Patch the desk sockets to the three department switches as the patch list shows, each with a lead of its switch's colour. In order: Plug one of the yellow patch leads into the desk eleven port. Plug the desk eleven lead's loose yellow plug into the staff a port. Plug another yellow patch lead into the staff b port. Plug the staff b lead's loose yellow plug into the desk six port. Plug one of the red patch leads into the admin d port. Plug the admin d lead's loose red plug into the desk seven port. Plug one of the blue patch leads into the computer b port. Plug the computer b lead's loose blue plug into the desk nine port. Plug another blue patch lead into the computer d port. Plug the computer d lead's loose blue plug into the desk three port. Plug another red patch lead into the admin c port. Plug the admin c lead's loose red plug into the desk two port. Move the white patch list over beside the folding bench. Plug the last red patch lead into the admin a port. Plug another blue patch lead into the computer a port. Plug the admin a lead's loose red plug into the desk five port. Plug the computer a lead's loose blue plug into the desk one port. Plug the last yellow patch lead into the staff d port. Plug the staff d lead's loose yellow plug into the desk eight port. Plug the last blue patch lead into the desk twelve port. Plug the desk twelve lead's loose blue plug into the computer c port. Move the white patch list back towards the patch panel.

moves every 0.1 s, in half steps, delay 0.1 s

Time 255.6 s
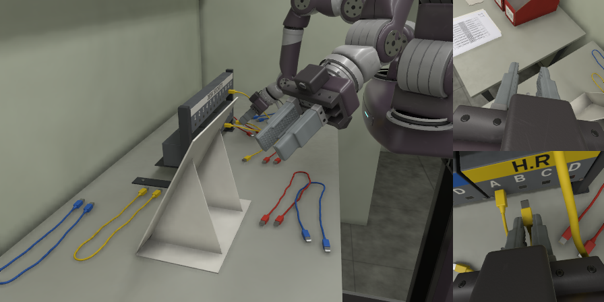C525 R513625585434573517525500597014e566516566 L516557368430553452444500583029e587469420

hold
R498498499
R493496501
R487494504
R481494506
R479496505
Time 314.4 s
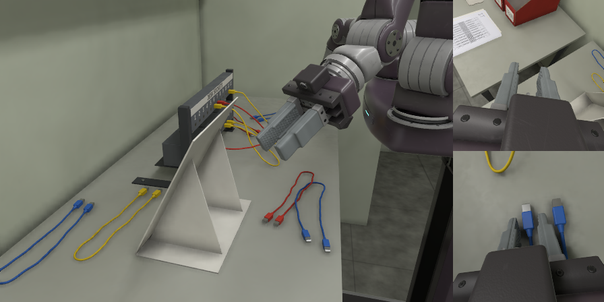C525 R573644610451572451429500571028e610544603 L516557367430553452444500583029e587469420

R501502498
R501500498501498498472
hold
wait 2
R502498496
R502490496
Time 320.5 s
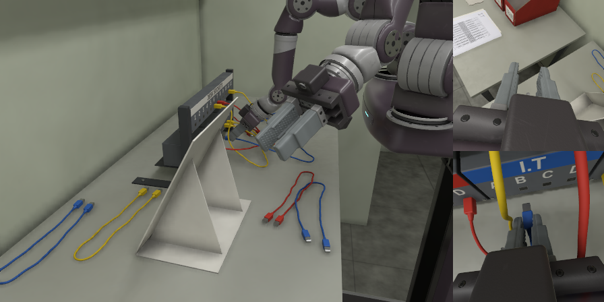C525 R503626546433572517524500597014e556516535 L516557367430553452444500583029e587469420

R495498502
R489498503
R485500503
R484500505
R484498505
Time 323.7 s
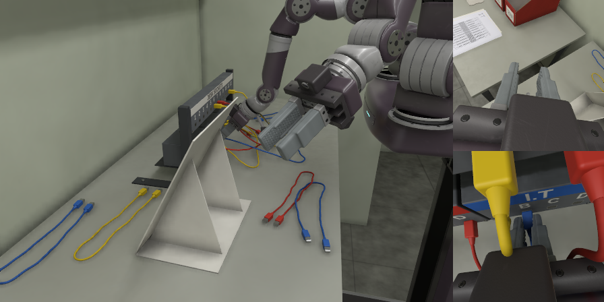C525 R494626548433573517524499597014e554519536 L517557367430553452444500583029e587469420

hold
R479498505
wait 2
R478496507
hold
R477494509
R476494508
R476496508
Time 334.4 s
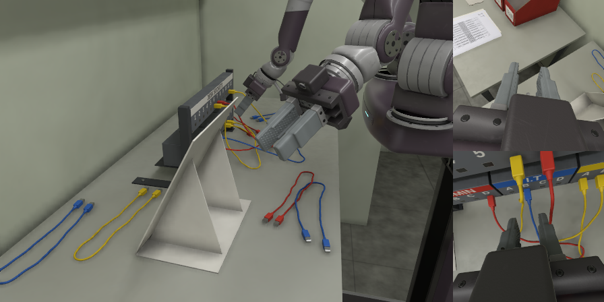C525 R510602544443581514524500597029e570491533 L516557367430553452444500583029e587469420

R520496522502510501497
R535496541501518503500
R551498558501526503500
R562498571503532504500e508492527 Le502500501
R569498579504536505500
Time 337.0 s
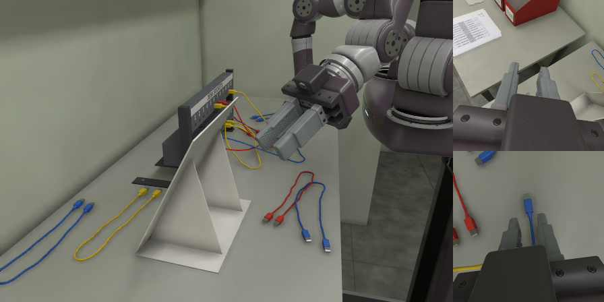C525 R562632603489572568599500516026e567521564 L516557368430553452444500583029e587469420

R499512520
R497520528
R497526532
R497528532500502500500
R499526524
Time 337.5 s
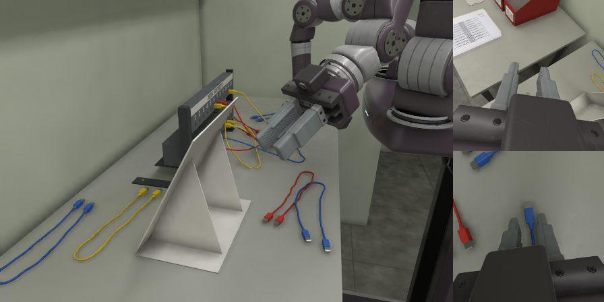C525 R560637610489572569599500516026e568526569 L516557368430553452444500583029e587469420

R500524513
R502522505
R502518501
R502512501
R502506501
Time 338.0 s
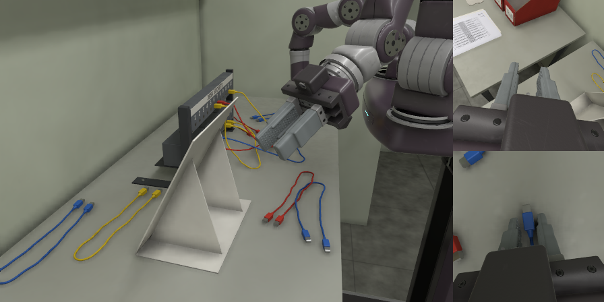C525 R560643613490572569599499515026e569533572 L516557368430553452444500583029e587469420

R502506501
hold
hold
R502502501
R502498501498500499474
hold
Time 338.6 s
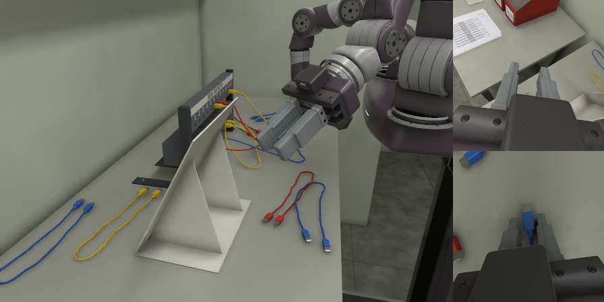C525 R560643613490572569599500515026e569533572 L516557367430553452444500583029e587469420

hold
hold
hold
R502490501
R500478500
R501460498
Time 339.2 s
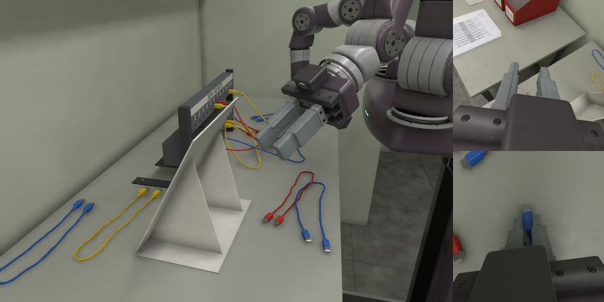C525 R560642613490572568599500515014e569532572 L516557368430553452444500583029e587469421

R503446499
R503440499
R502442501
R502456501
R502472501
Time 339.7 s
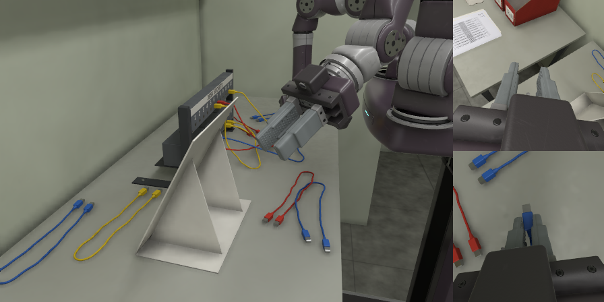C525 R560628613489572568599500515014e571519570 L516557368430553452444500583029e587469420

hold
R501496498
hold
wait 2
R502498501
R499494497500498500500
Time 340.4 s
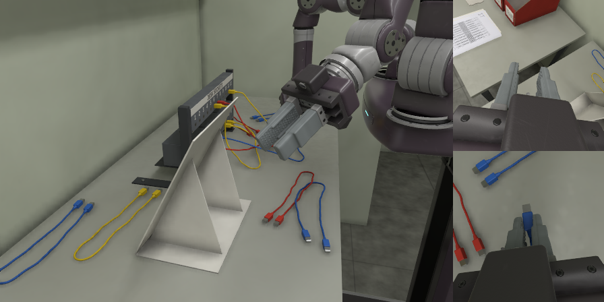C525 R560626613490572568599500515014e572516569 L516557368430553452444500583029e587469420

R495484493500494500500
R485466485500486500500
R476446476500478500500
R465432464502468501500
R454426454502460501500
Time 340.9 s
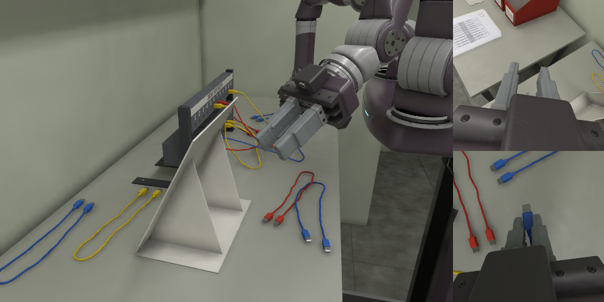C525 R556617609481572567596499528014e573509566 L516557368430553452444500583029e587469420

R448426448499456502500
R442430443497454501500
R438436438500450500500
R435440434500448500500
R434442432499448502500
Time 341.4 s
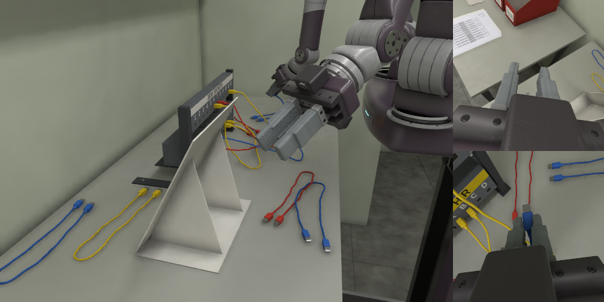C525 R542600595458572555579499561014e580491555 L516557367430553452444500583029e587469420

R434446427497448501500
R432458426497450501500
R430472427499450502500
R431494442499456502500
R437520469497468501500
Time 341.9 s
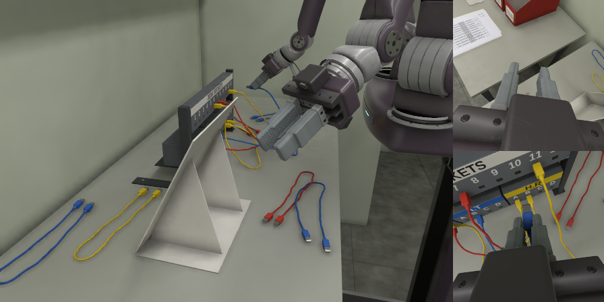C525 R522588574436572528540499592014e584483547 L516557367430553452444500583029e587469420

R446534492497480501500
R455534504499486502500
R468528506499490502500
R479518505
R489508503502498501500
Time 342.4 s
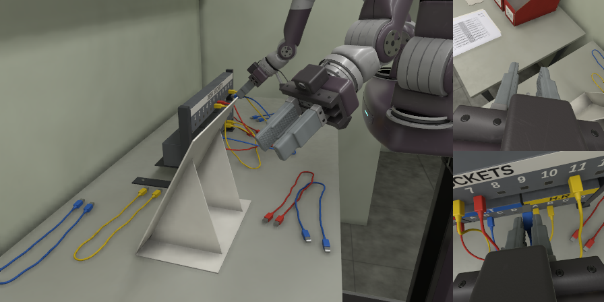C525 R510596573433572517525500597014e576491551 L516557368430553452444500583029e587469420

hold
hold
hold
R499498502
R496498503498500499500
R491498504499500497500
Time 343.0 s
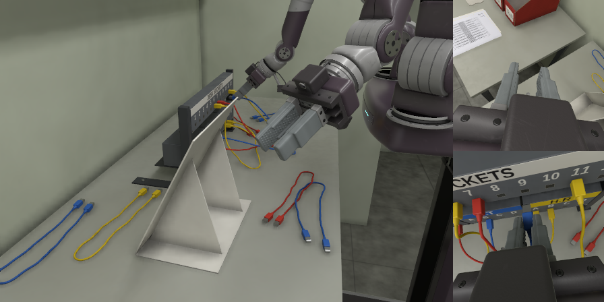C525 R508597573432572517524500597014e574493551 L516557367430553452444500583029e587469420

R486498506500500496500
R484498505499500497500
R484498505
R487500504
R487498504
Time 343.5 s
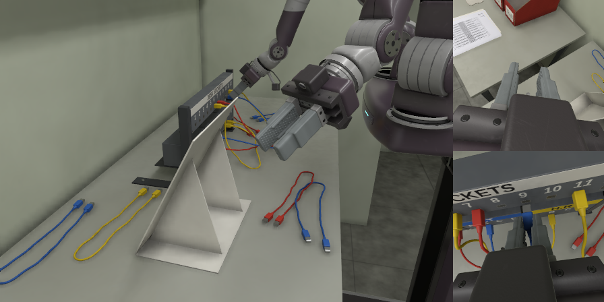C525 R504597575434573517524500597014e573493551 L516557367430553452444500583029e587469420

R489498503
R492498503
R492498503
hold
R495500502
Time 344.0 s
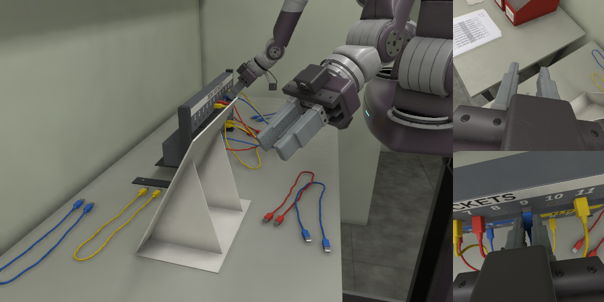C525 R502597575434574517524500597014e571495552 L516557367430553452444500583029e587469420

hold
hold
R492500503
R487500504
R481500506
R478502507
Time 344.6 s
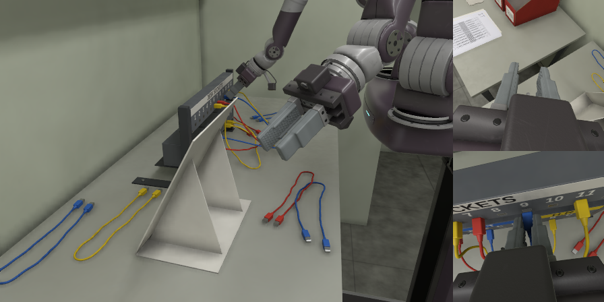C525 R501597575435574516524500597014e571495552 L517557367430553452444500583029e587469420

R477498506
R479496505
R482498504
R481500506
hold
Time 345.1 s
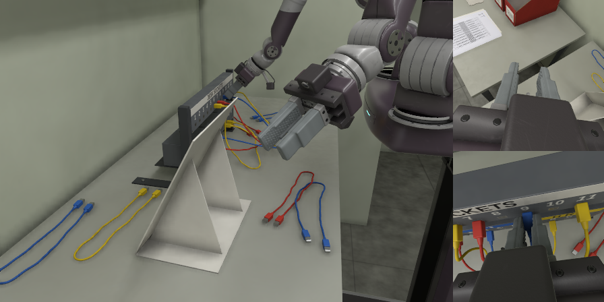C525 R500597576435574516524500597014e570495552 L517557367430553452444500583029e587469420

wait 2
R479498505
hold
R478496507
R476494508
R474496507
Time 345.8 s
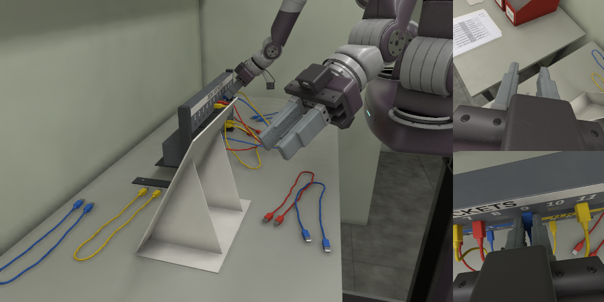C525 R500597576436575516524500597014e570495552 L517557367430553452444500583029e587469420

R475498505
R474500507
R474502507
R474500507
R474498507
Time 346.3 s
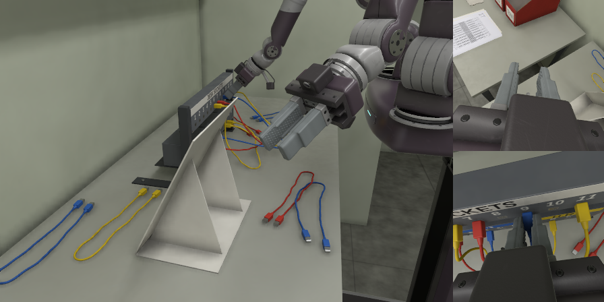C525 R500597576435575516524500597014e570496552 L517557367430553452444500583029e587469420

hold
hold
hold
R481498506
R487498504
R495498502
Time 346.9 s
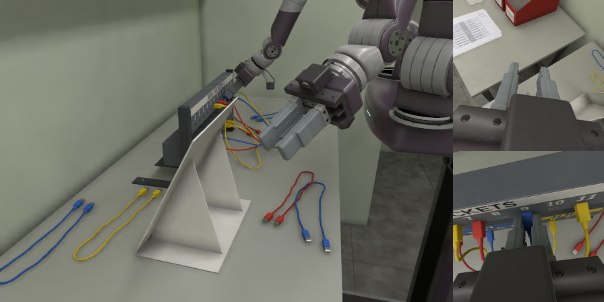C525 R500597576435575516524500597014e570496552 L517557367430553452444500583029e587469420

R500498500501500503510
hold
R500498500
hold
R504496500
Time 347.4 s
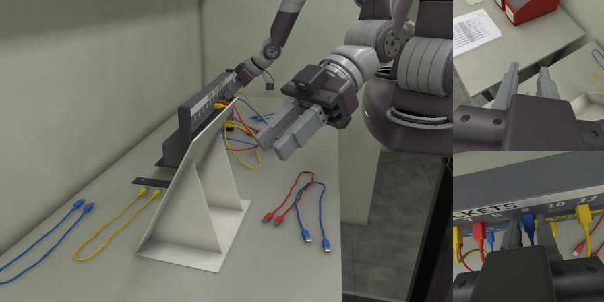C525 R499597576435574517524500597024e571495551 L516557367430553452444500583029e587469420

R504490500
R507484499
R513470498
R522454493498500499503
R540438489497500494500
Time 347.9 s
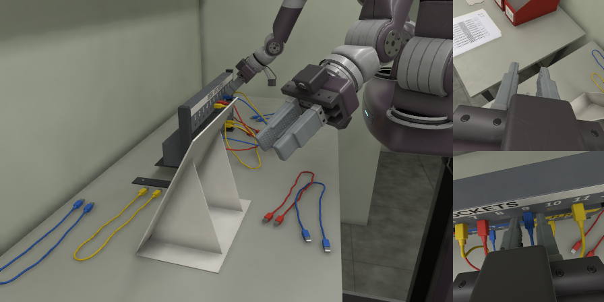C525 R501593576435574517524500597024e573492551 L516557368430553452444500583029e587469420

R555428486497498489500
R558430483498498487500
R556438484496500487500
R541456490497500489500
R525476495499500493500
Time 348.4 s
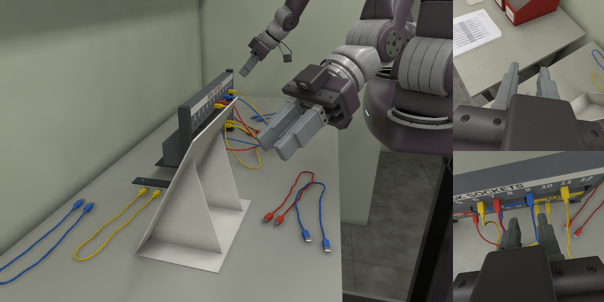C525 R515574572441580514524500597027e587476545 L516557367430553452444500583029e587469420

R513490498
hold
hold
hold
hold
B500497500
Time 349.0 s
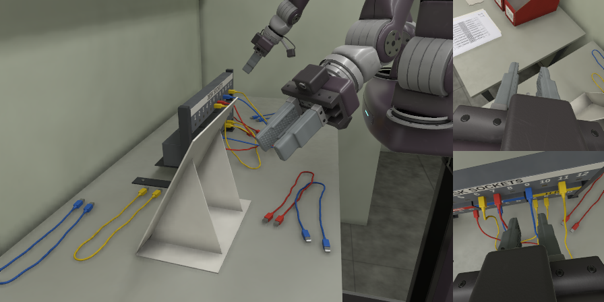C525 R517572571443581514524500597027e590473544 L516557367430553452444500583029e587469420

B500487500
B500473500
B499459500
B499449500
R506500510 B499442501
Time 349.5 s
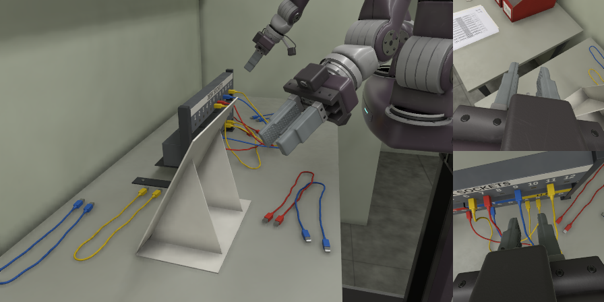C525 R519572580443581515524499597027e593473554 L518558376430553452444500583029e590469431

B499440501
B499442500
B500447500
B500456500
B499467500
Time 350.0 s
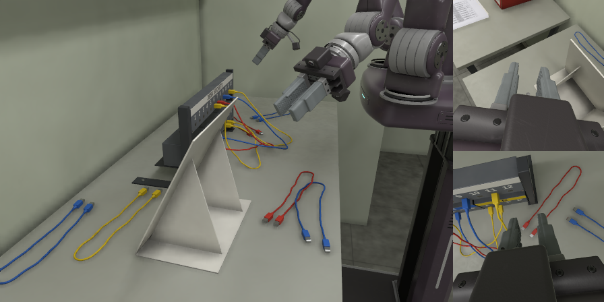C525 R528573612443581514523500597027e601473584 L527557408430553452443500583029e598469460

B499480500
hold
hold
hold
hold
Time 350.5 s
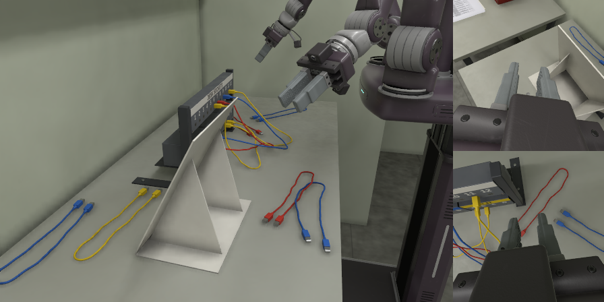C525 R531572620443581514523500597027e604473593 L530557417430553452443500582029e600469469

hold
hold
hold
hold
hold
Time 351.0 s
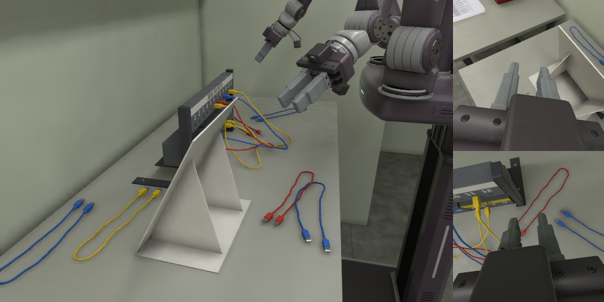C525 R530573621443581514524500597027e603473593 L530557417430553452443500582029e601469470

hold
R504508505500496500500
R507522513499490502500
R512542524500482504500
R517562532499476506500
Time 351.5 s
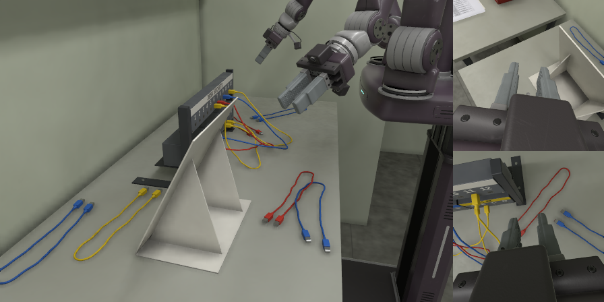C525 R531575621443581512520500598027e602474595 L530557416430553452443500583029e601469470

R521576538499470506500
R522582541499466506500
R523586543499466506500
R525586542498466508500
R526586541498466508500
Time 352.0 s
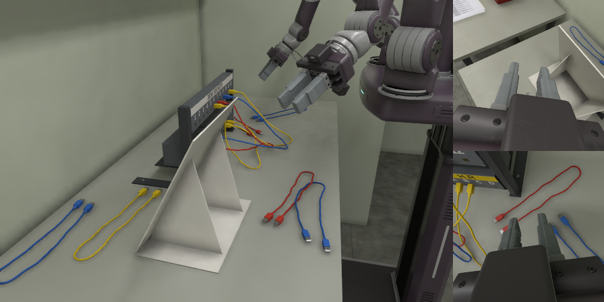C525 R535596631438578494492501600027e596489614 L530557417430553452444500583029e601469470

R526586541499466506500
R525586542499466506500
R523584542501466507500
R524578537501468507500
R522568532500472504500
